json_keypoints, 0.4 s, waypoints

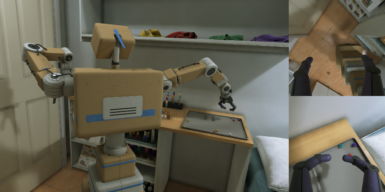R 94 -905 81, 18 -53 -83, -95 -31 -1, 26, tips 0 -22 130, 0 21 131. L 409 216 137, 0 0 -100, 0 -100 0, 126, tips 0 75 146, 0 -74 147. Base. Camera -936 276 521, 88 -41 -25, -41 -91 5
{"right": {"points": [71.8, -840.8, 180.1, 115.4, -897.3, 80.9, 71.6, -911.8, 80.6], "thumb": [0.0, -21.8, 129.8], "index": [0.0, 21.0, 130.9]}, "left": {"points": [408.8, 216.2, 256.6, 408.6, 143.2, 136.7, 408.6, 289.3, 136.6], "thumb": [0.0, 74.6, 146.0], "index": [0.0, -74.0, 146.6]}, "base": [0.0, 0.0, 0.000]}

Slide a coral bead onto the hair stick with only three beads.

{"right": {"points": [32.4, -866.5, 140.7, 68.1, -928.4, 41.5, 22.8, -937.1, 41.4], "thumb": [0.0, -21.7, 129.8], "index": [0.0, 21.5, 130.9]}, "left": {"points": [408.9, 216.2, 256.6, 408.8, 143.2, 136.6, 408.8, 289.3, 136.6]}, "base": [0.2, 0.1, 0.000]}
